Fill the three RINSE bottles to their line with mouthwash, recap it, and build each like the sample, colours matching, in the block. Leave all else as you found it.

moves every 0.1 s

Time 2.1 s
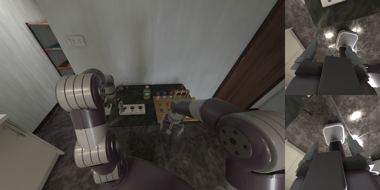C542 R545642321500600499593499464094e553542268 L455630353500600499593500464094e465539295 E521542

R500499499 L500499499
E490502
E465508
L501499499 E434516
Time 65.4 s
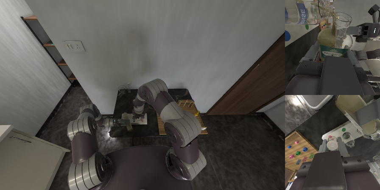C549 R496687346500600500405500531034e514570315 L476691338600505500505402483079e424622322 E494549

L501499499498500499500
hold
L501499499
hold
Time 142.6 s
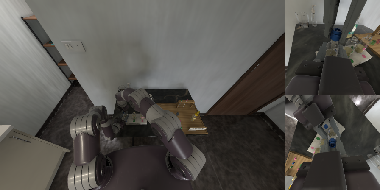C549 R463688361500600500426500567025e499588319 L464700364541519589591500458039e438621319 E494549

R501502499
R501503499
R501503499
hold
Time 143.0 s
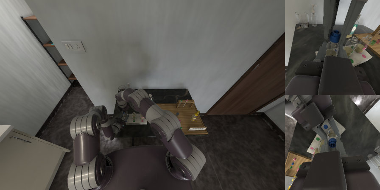C549 R463690361500600500426500567025e498589320 L464700364541519589591500458039e438621319 E494549

hold
hold
hold
hold
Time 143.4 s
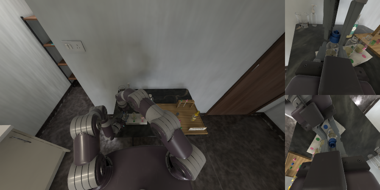C549 R463690361500600500426500567025e498589320 L464700364541519589591500458039e438621319 E494549

R501502499
R501504499500503500500
R501502499500523500500
R501500500500544500500
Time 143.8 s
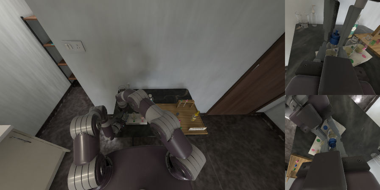C549 R463691361500600500437500577025e498590320 L464700364541519589591500458039e438621319 E494549

R501500499500553500500
R501500499500555500500
R501500499500555500500
R502500499500555500500
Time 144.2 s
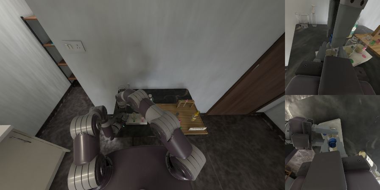C549 R463691361500600500513500599025e498590320 L464700363541519589591500458039e438621319 E494549

R502500499500555500500
R502500499500555500500
R501500498500555500500
R501500498500555500500
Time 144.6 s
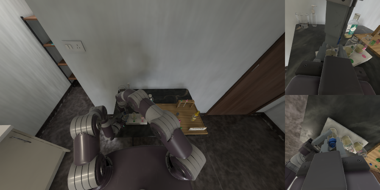C549 R463691361500600500582500557025e498590320 L464700363541518589591500458039e438621319 E494549

R501500498500555500500
R501500498500555501500
R501500498500555501500
R501500498500555501500
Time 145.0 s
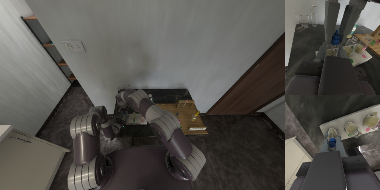C549 R464692361500600501597500478025e498590320 L464700363541518589591500458039e438621319 E494549

R500500498499555500500
R500500498499555500500
R500500498500555501500
R500500498500555501500 L502499500
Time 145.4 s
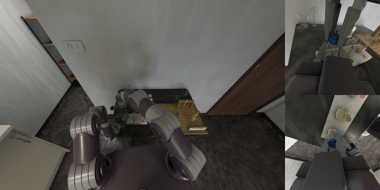C549 R464692361500600500549500413025e498590320 L464700363541519589591499458039e438621319 E494549

R500500499500555501500
R500500499500555501500
R500499499500555501500
R500499499500551501500
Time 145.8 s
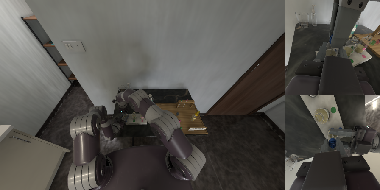C549 R464692361500600500468500405025e498590320 L464700364541519589591499458039e438621319 E494549

R499499499500532500500
hold
R500499500
hold
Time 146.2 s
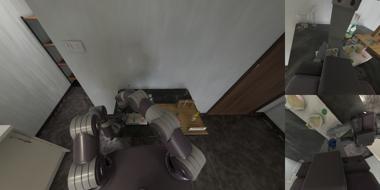C549 R464692361501600500443501418025e498591320 L464700363541519589591499458039e438621319 E494549

R500499500500500501510
hold
hold
hold
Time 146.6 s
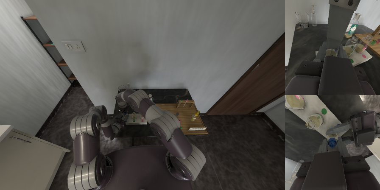C549 R463692361500600500443500418035e498591320 L464700364541519589591500458039e438621319 E494549

R501499499500496500500
R501499499501477500500
R501499499501456499500
R501499499500447499500
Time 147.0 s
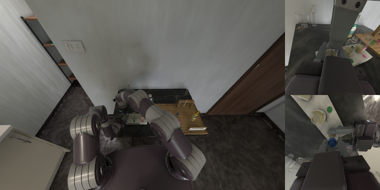C549 R463692361500600501473501404035e498591320 L464700364541519589591500458039e438621319 E494549

R501499499500446500500
R501499499500446500500
R501499499500446500500
R501499499500445500500
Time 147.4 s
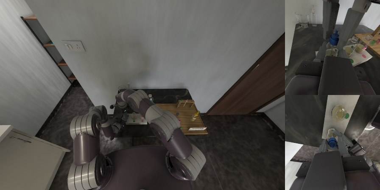C549 R463692361500600500552500415035e498591320 L464700364541519589591500458039e438621319 E494549

R501499500501445500500
R501499499501446499500
R501499499500446499500
R501499499500446499500
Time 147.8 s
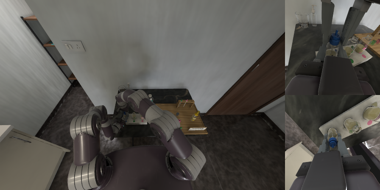C549 R463692361500600500598500481035e498591320 L464700364541519589591500458039e438621319 E494549

R501499499500446500500
R501499499500446500500
R502499499500446500500
R501499499500445499500
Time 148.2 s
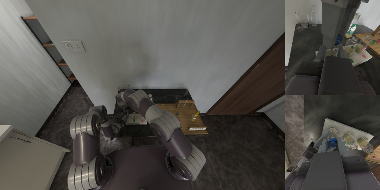C549 R463692361500600500587500550035e498591320 L464700364541519589591500458039e438621319 E494549

R501499500501445499500
R501499500501446500500
R501499499500446500500
R501499499500446499500
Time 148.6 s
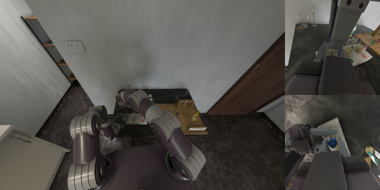C549 R463692361500600500512500599035e498591320 L464700364541519589591500458039e438621319 E494549

R501499499501446499500
R501499499501446500500
R501499499500446500500
R501499499500446500500
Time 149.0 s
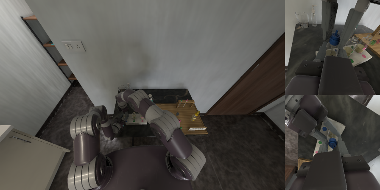C549 R463692361500600500444500583035e498591320 L464700364541519589591500458039e438621319 E494549

R501499499500445500500
R501499499501445500500
R501499499501446500500
R501499499501446499500
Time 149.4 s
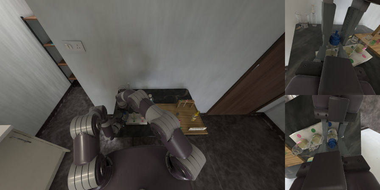C549 R463692361500600500400500504035e498591320 L464700364541519589591500458039e438621319 E494549

R501499500500450499500
R501499500500469500500
R501499499500489501500
hold
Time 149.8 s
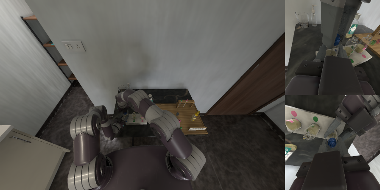C549 R463692361500600500410500457035e498591320 L464700364541519589591500458039e438621319 E494549

R501499499500500500465
hold
R501499499
hold
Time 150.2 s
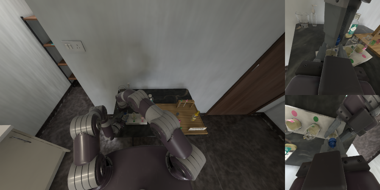C549 R463692361501600500410500457025e498591320 L464700363541519589591500458039e438621319 E494549

R501499499500504500500
R501499499500523500500
R501499499500543501500
R501499499500553501500
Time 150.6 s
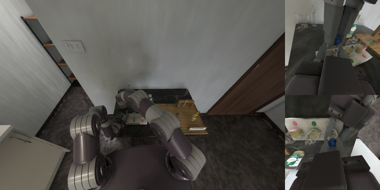C549 R464692361500600500402500480025e498591320 L464700363541519589591500458039e438621319 E494549

R500499499500554501500
R500499499500554500500
R500499499500554500500
R501499499500555501500
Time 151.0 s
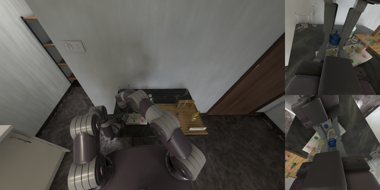C549 R463692361501600500424500565025e498591320 L464700363541519589591500458039e438621319 E494549

R501499499500555501500
R501499499500554501500
R501499499500554500500
R501499499499554500500
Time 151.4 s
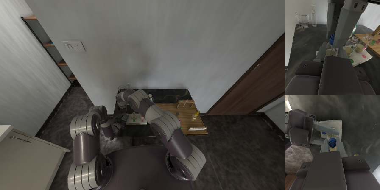C549 R463692361500600501497499600025e498591320 L464700363541519589591500458039e438621319 E494549

R501499499499554500500
R501499499500555501500
R501499499500555501500
R501499499500554500500
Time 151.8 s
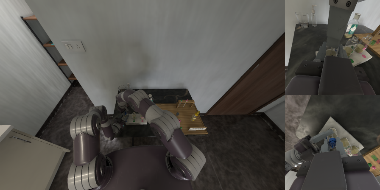C549 R463692361500600501564500577025e498591320 L464700363541519589591500458039e438621319 E494549

R501499499499554500500
R501499499500554501500
R501499499500555501500
R501499499500555500500
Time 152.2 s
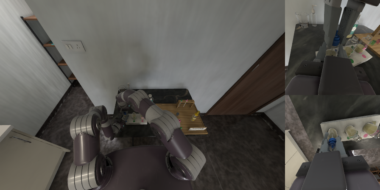C549 R463692361500600501600500496025e498591320 L464700363541519589591500458039e438621319 E494549

R501499499499554500500
R501499499500554501500
R501499498500554501500
R501499498500554501500
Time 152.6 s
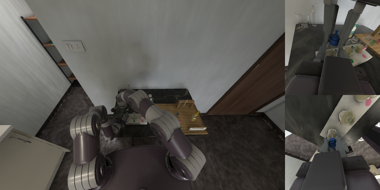C549 R464693361500600501565500424025e498591320 L464700363541519589591500458039e438621319 E494549

R500499499499555501500
R500499499499555501500
R500499499500554501500
R500499499500555501500
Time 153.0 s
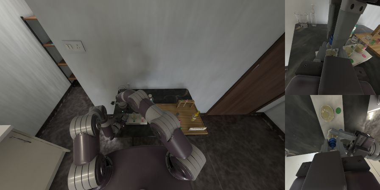C549 R463693361500600501490501401026e498591320 L464700363542519589590500457039e438621319 E494549

R501499499499552501500
R502499499499533500500
R502499498500513500500
R501499498500504500500
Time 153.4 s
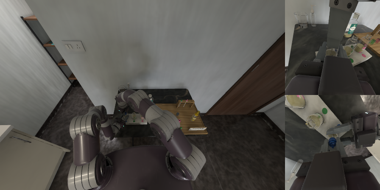C549 R463693361500600500445500417026e498591320 L464700363543519588590501457039e438621319 E494549

hold
hold
R501499499500501500515
hold
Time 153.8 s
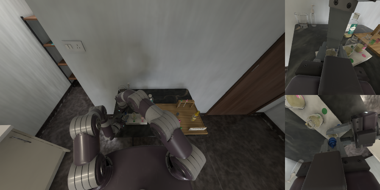C549 R463693361501600500444501417039e498591320 L464700363542519589590500457039e438621319 E494549

hold
hold
R501498499
R501493499
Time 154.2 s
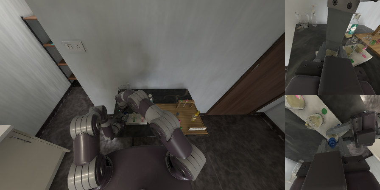C549 R463692361501600500443501418040e498591320 L464700364541519589591500458039e438621319 E494549

R501485499
R501477499
R503473499500499500496
R512474497500493500500
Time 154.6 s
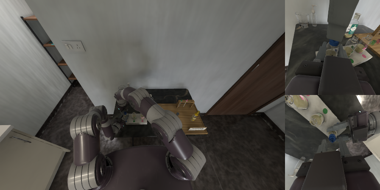C549 R463685361500600501443501418040e499585318 L464700364541519589591500458039e438621319 E494549

R524480494500486500500
R537492492500478500500
R546504490499471499500
R551509489500469499500
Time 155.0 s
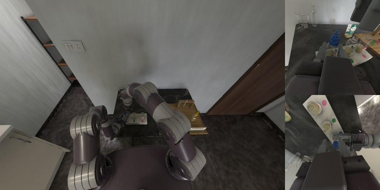C549 R478680358500600501472501404036e507575317 L464700364541519589591500458039e438621319 E494549

R552510489500468499500
R551510489500468499500
R551510489500469499500
R551510488500469499500
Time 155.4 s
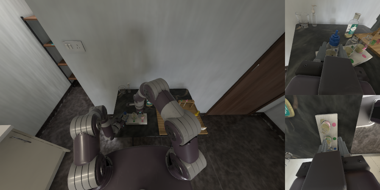C549 R499685353500600501519501402036e518570318 L464700364541519589591500458039e438621319 E494549

R551510489500469499500
R552511489500470499500
R551511489500471498500
R551510489500472498500
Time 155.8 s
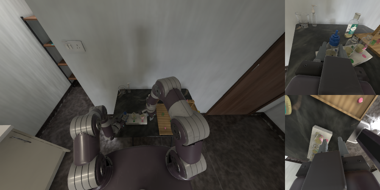C549 R518689349499600500556501417036e530569320 L464700364541519589591500458039e438621319 E494549

R551510489500474499500
R551510489500475499500
R552511488500476498500
R552511488500476498500
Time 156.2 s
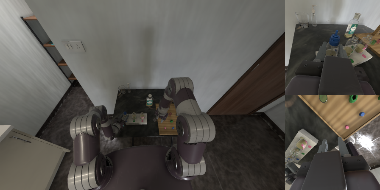C549 R543694344500600500586501449036e544571321 L464700364541519589591500458039e438621319 E494549

R551511488500476499500
R551510489500476499500
R551510489500476498500
R548514490500477498500
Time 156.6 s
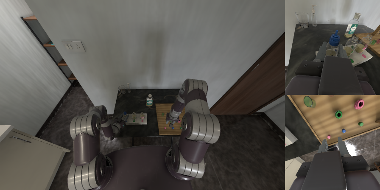C549 R564699339499600500599501484036e560574322 L464700364541520589591501458039e438621319 E494549

R542517491500481499500
R526522495500488499500
R511525498
R503517499
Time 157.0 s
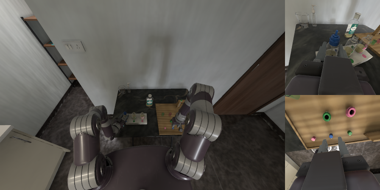C549 R575708337500600500600500503036e570583324 L464700364541520589591501458039e438621319 E494549

hold
hold
hold
hold
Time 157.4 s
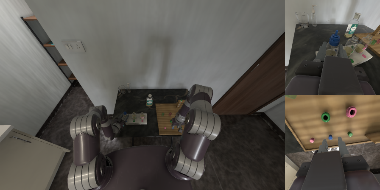C549 R576710337500600500600500503036e570584324 L464700364541520589591501458039e438621319 E494549

hold
hold
R499499499
hold
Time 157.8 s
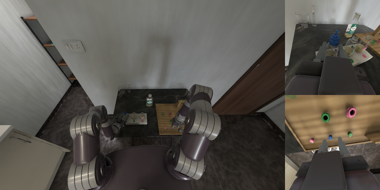C549 R576710337500600500600500503036e570584324 L464700364541520589591501458039e438621319 E494549

R499500500
hold
R500499499
hold
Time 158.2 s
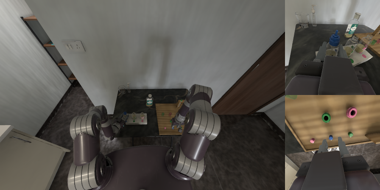C549 R575710337500600500600500503036e570584324 L464700364541520589591501458039e438621319 E494549

R498504499
R495513500
R495519500
R497519500
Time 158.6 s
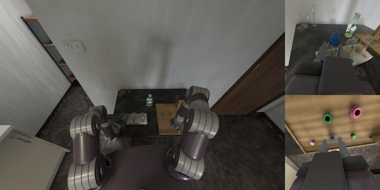C549 R574715337500600500600500503036e569589326 L464700364541520589591501458039e438621319 E494549

R499514500
hold
hold
R500499499500500500464
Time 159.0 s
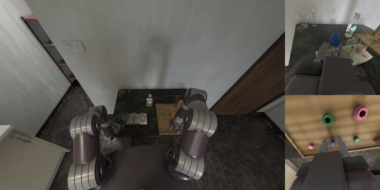C549 R574719337500600500600500503036e569593327 L464700364541520589591501458039e438621319 E494549

hold
R500499499
hold
hold
